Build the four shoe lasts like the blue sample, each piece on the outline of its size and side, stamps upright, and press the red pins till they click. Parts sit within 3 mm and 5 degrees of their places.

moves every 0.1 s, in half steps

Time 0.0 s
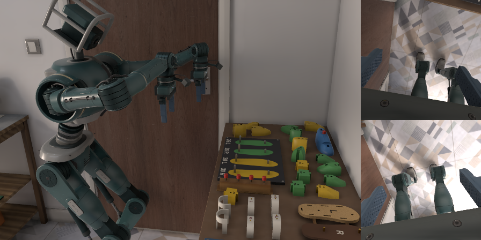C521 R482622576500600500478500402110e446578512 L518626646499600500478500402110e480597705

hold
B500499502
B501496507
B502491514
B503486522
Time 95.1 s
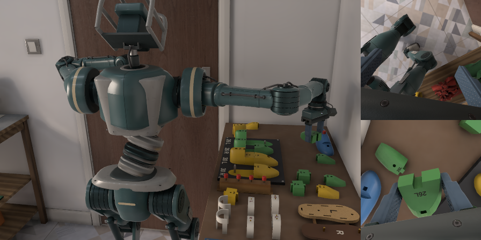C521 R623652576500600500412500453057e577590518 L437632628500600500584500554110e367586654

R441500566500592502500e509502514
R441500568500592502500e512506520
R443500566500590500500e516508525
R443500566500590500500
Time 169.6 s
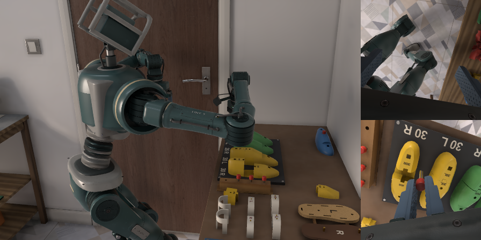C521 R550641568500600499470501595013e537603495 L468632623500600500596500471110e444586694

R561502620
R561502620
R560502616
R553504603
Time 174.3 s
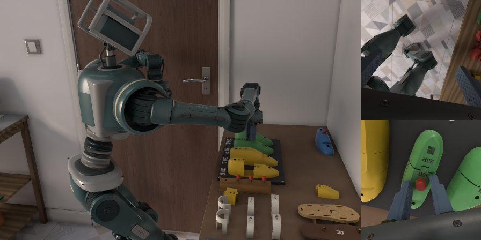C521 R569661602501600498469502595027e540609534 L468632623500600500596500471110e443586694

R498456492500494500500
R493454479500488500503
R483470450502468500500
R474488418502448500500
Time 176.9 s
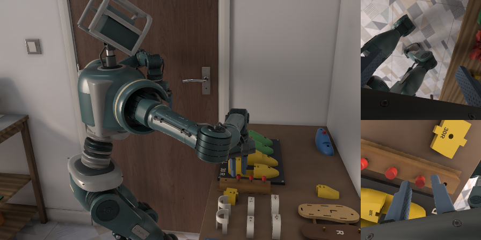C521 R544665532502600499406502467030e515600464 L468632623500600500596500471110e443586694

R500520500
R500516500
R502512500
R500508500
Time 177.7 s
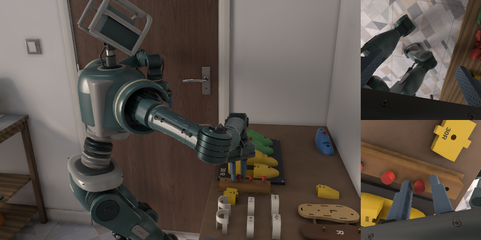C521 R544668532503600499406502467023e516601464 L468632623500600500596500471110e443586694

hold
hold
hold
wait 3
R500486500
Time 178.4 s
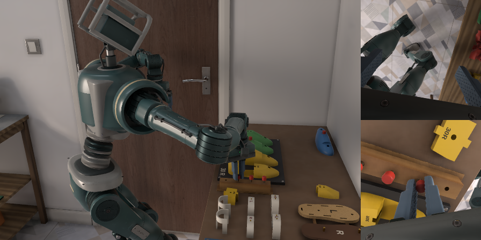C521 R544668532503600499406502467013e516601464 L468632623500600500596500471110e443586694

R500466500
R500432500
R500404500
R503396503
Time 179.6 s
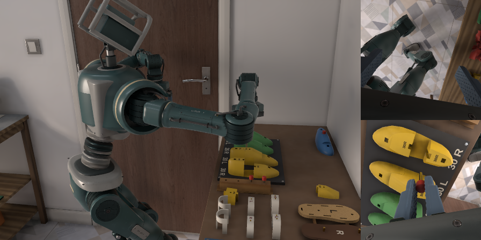C521 R558642565500600499405500467013e538601496 L468632623500600500596500471110e444586694

R538506592
R525520558502500500500
R512534526
R506534507
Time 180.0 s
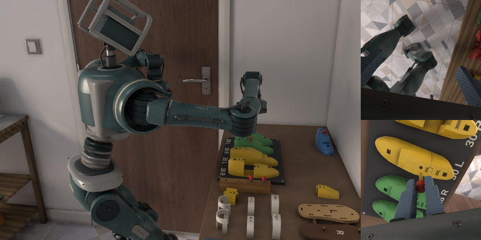C521 R564645579500600499405500467013e541603509 L468632623500600500596500471110e444586694

R502522502
R500510500
hold
R500502498
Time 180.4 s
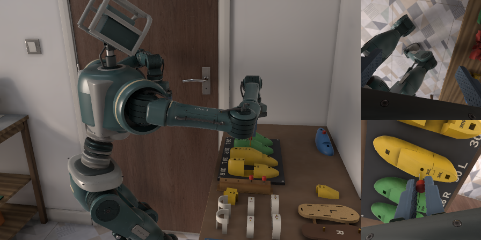C521 R564648579500600500406500467013e541604509 L468632623500600500596500471110e443586694

hold
hold
hold
R498504500498500500500
R497510503497500503500
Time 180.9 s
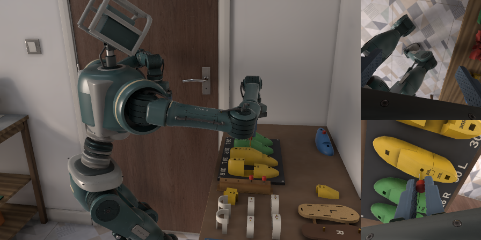C521 R564649579500600499405500467013e541604509 L468632623500600500596500471110e443586694

R498516502
R500518500498500500500
R500520500
R500522500
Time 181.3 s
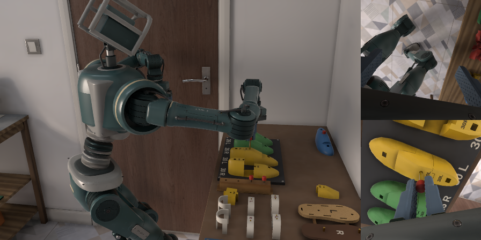C521 R563652579499600498406499467013e541606510 L468632623500600500596500471110e443586694

R500522500
R500520500
R500520500
R500522500
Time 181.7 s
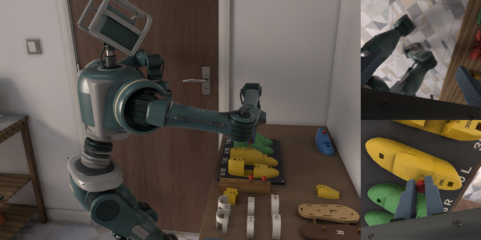C521 R563656579499600498405499467013e541607510 L468632623500600500596500471110e443586694

R500528498
R500532498
R500534498
R500540498
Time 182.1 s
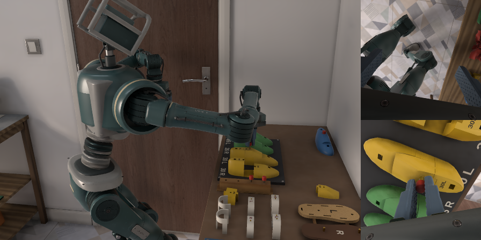C521 R563658579500600499405500467013e540608510 L468632623500600500596500471110e443586694

R500548498
R500542498
hold
hold
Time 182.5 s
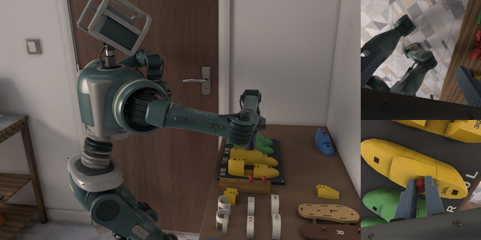C521 R563662579500600498405499467013e540610510 L468632623500600500596500471110e443586694

R500510498
R500500498
R500498498
hold
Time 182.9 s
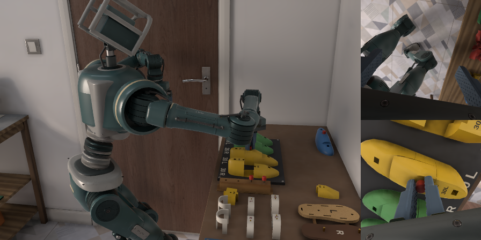C521 R563662579499600498406499467013e540610509 L468632623500600500596500471110e443587694

R500498500
hold
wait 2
R500498500500500500514
hold
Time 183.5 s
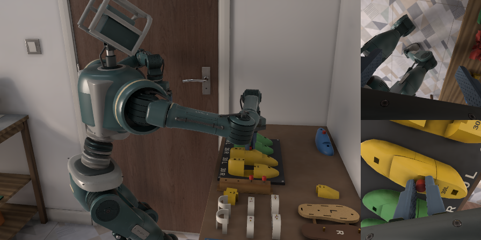C521 R563662579499600498406499467019e540610510 L468632623500600500596500471110e443586694

hold
hold
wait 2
R500488500
R500472498
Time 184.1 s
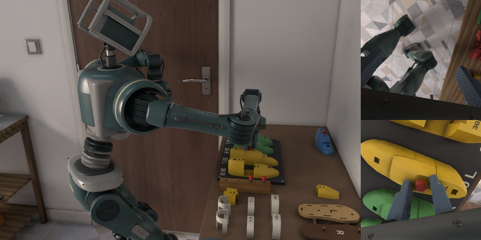C521 R563661579499600498406498467027e540609510 L468632623500600500596500471110e443586694

R498456492500498500500
R492452481500492500540
R481468451500480500500
R470488418502466500500
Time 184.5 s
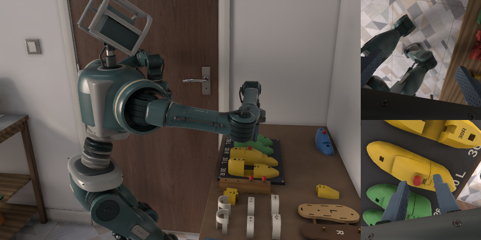C521 R562653574500600498408499461041e540606505 L468632623500600500596500471110e443586694

R460500392502456500500
R454500381500452500500
R451500376500450502500
R452502373500448502500
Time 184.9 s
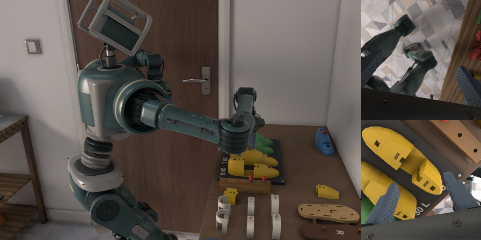C521 R552653550501600499426500433067e530603480 L468632623500600500596500471110e443586694

R452506371500448502500
R453512375500448500500
R455528385500452500500
R459540396500458502500
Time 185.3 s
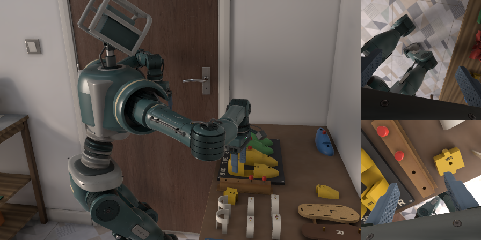C521 R542655525501600500455500411067e509596459 L468632623500600500596500471110e443586694

R472536426500470502500
R485524460500484500500
R495512485
hold
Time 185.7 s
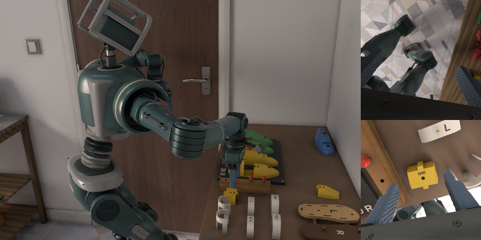C521 R538661514500600500468500405067e499591453 L468632623500600500596500471110e443586694

hold
hold
hold
R497510503498500502500
R493520504
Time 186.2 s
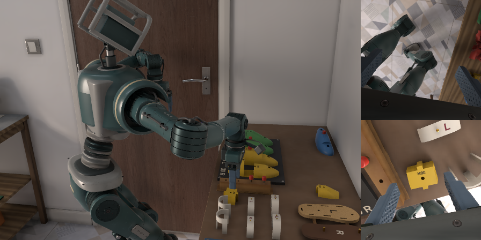C521 R537662515499600499468499405067e499591453 L468632623500600500596500471110e443586694

R493526504
R496528501
R498536500
R500548500
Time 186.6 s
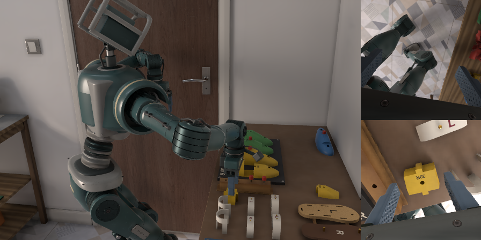C521 R536669515499600499468499405067e501592454 L468632623500600500596500471110e443586694

R500550500
R500548500
R500536502
R500524500
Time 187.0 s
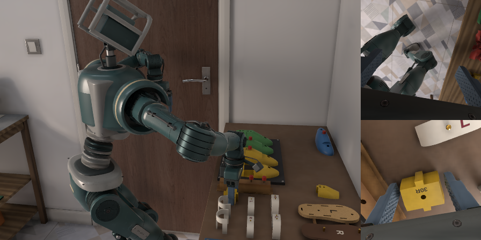C521 R536678515499600499468499405067e504594455 L468632623500600500596500471110e443586694

R500512500
hold
hold
R500500500500500500476
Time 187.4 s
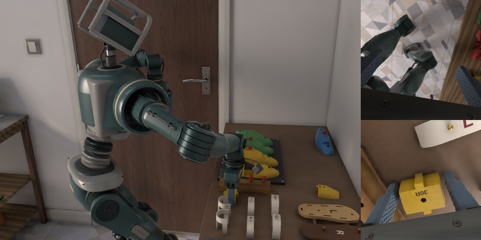C521 R536679515499600499468499405066e504595455 L468632623500600500596500471110e443586694

hold
hold
hold
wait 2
R500486500
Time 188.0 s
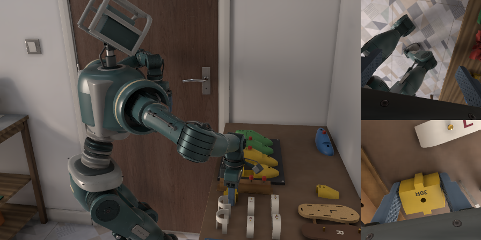C521 R536679515499600499468499405056e504595455 L468632623500600500596500471110e443586694

R500468500
R500436500
R500410500
R502400502498502500500
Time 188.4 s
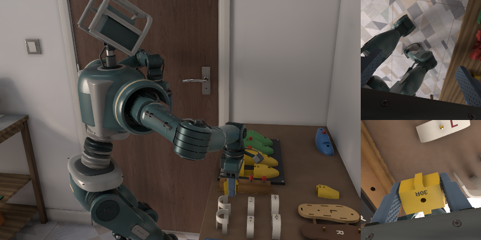C521 R536667515499600499468499405056e501592454 L468632623500600500596500471110e443586694

R503406503498510500500
R507438513500530500500
R511468524500552502500
R516492535500572502500
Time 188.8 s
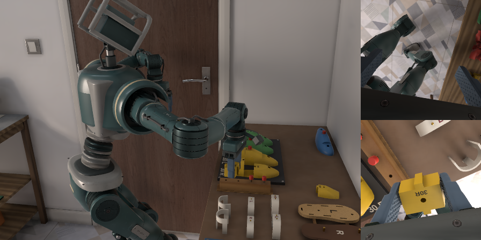C521 R538653518499600499450499414056e502592454 L468632623500600500596500471110e443586694

R519498541500584500500
R521500540500588500500
R521500540500590500500
R519500543500590500500e541514528
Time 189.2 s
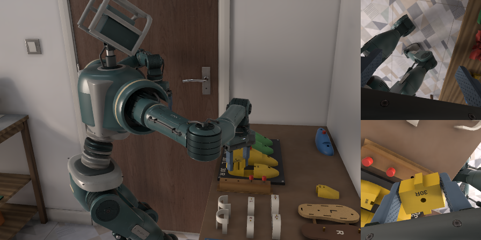C521 R542653526498600500409498459056e510596459 L468632623500600500596500471110e443586694

R519500543500590498500e539508528
R521500542500590498500
R519500541500590500500
R519500541500590500500
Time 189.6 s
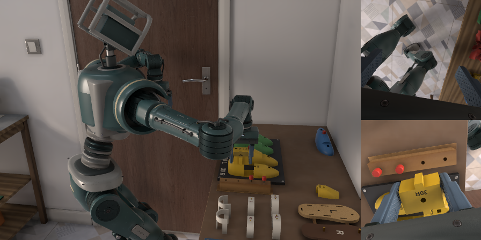C521 R546653535499600500402499522056e518599466 L468632623500600500596500471110e443586694

R519500541500590500500
R519500541500588500500
R519500541500590500500
R519500541500590500500
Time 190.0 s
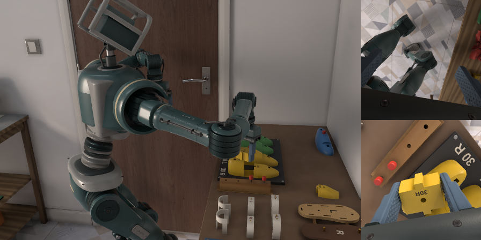C521 R550653543500600501435499576056e525602474 L468632623500600500596500471110e443586694

R521498540498590500500e529506539
R521498540498590500500e529502541
R519500541500586500500
R515502534500574500500
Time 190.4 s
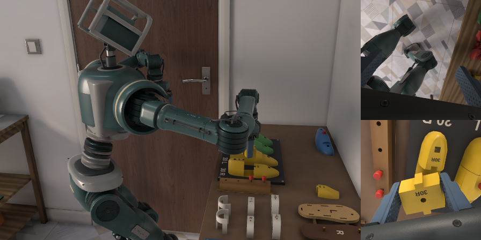C521 R555653552500600500493500600056e531603482 L468632623500600500596500471110e443587694

R512506526500560500500
R507520515500536500500
R504532507500516500500
R500530502
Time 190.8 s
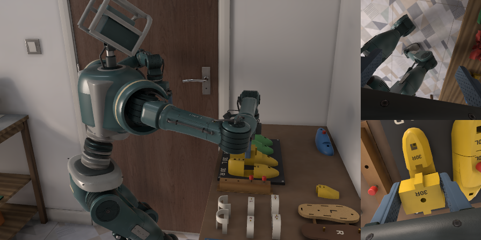C521 R557657556500600500523500597056e533605486 L468632623500600500596500471110e443587694

R500518500
R500508500
hold
hold
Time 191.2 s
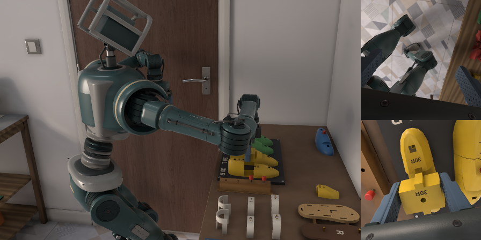C521 R557660556500600500523500597056e532606486 L468632623500600500596500471110e443587694

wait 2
R500504500500502498500
R500510500500504498500
R500516500500504498500
R500518500
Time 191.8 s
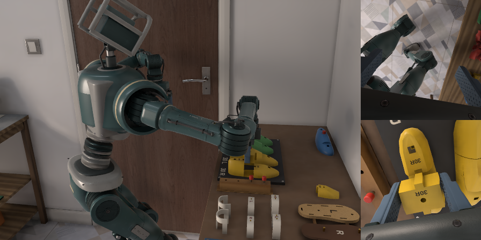C521 R557661556501600500525500597056e532607485 L468632623500600500596500471110e443587694

R498522500
R496524501
R496522501
R498520500
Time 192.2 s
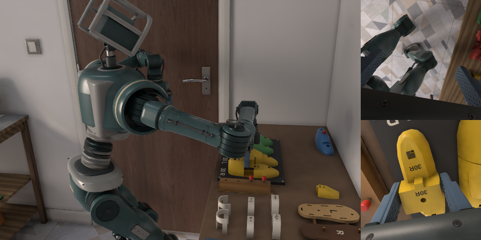C521 R556666556501600500525500597056e532609486 L468632623500600500596500471110e443587694

R500518500
R500518500
R500520500
R500524500
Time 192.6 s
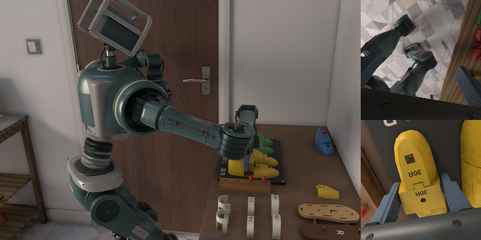C521 R556670556501600500525500597056e532610486 L468632623500600500596500471110e443587694

R500528500
R500526500
R500522500
R500514500
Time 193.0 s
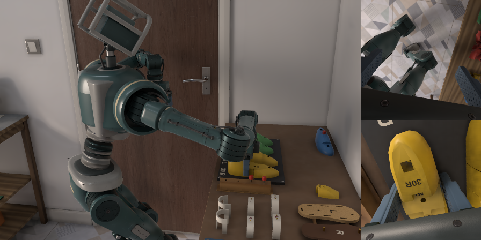C521 R556675556501600500525500597056e532612486 L468632623500600500596500471110e443587694

R500508500
hold
hold
R500502498498500500510
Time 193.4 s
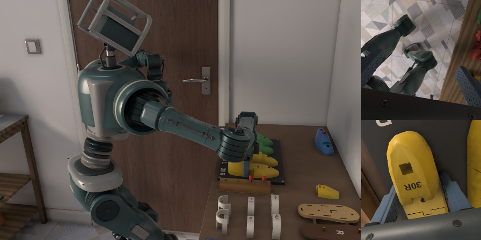C521 R556676556501600500525500597056e532612486 L468632623500600500596500471110e443587694

hold
R500502500
hold
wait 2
R500488500
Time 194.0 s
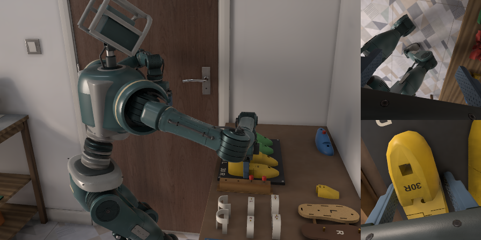C521 R556676556501600499525501597066e532612487 L468632623500600500596500471110e443587694

R500472500
R502440500
R500414500
R500400498
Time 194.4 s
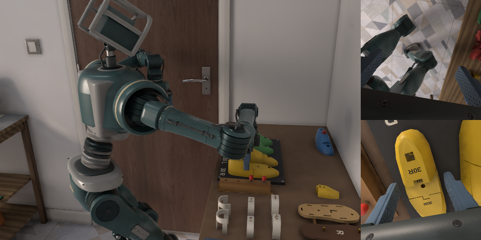C521 R556665556501600499525501597066e532609486 L468632623500600500596500471110e443587694

R496404493500496500500
R488432474500482500500
R478464454500466500500
R470486435500452502500
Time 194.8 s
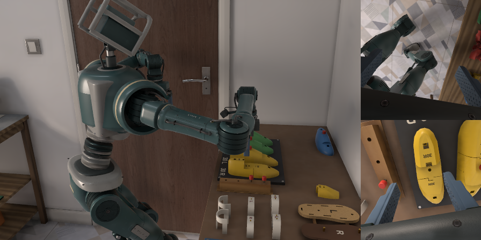C521 R554651550502600499513500599066e530603481 L468632623500600500596500471110e443587694

R467496431500450502500
R476500446500460500500
R485502466500476500500
R493502487500490500500
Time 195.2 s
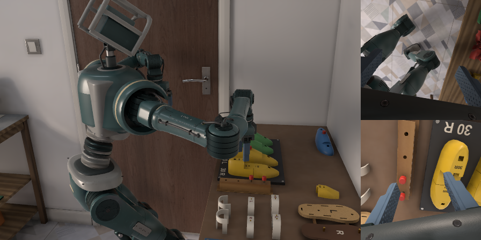C521 R548650539501600500485500599066e522601470 L468632623500600500596500471110e443587694

hold
hold
B501499501
B504495511
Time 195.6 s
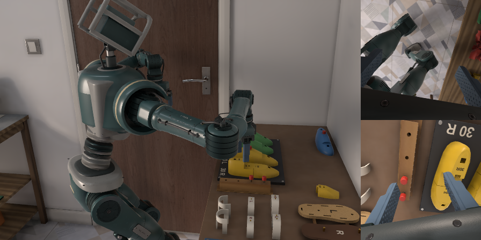C521 R548650539501600500483500599066e522600470 L468632623500600500596500471110e443587694

B509489528
B514482545
B517479553
B516480549
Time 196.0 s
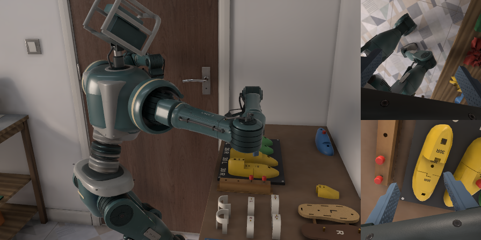C521 R560650552501600500471500596066e540601478 L470632624500600500599500483110e437587692

B512486535
B505494515
hold
hold
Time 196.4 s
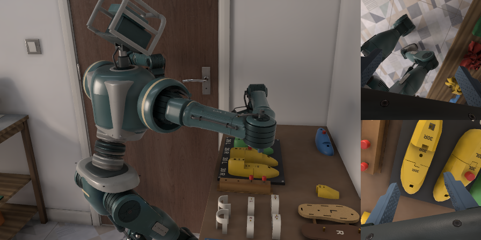C521 R563650556501600500467500594066e550601483 L470632625500600500599500488110e433587690

hold
hold
hold
R500500498
R498500492500496500500
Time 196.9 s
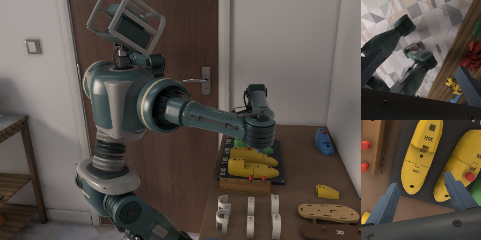C521 R563650556501600500467500594066e549600483 L470632625500600500599500488110e433587690

R494502481500488500463
R488504453500474500500
R480508425500458500500
R475514403500446502500
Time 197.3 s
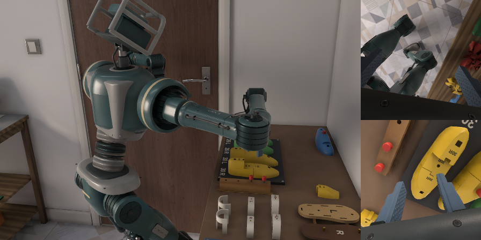C521 R560651544501600500446500584042e543598474 L470632625500600500599500488110e433587690

R472524400498444502500
R479536421498454502500
R487544448500470500500
R495538475500484500500
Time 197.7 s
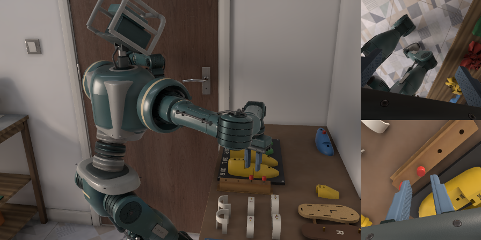C521 R556659530500600500425500566029e529591462 L470632625500600500599500488110e433587690

R498524490
R500510500
R500504500
hold
hold
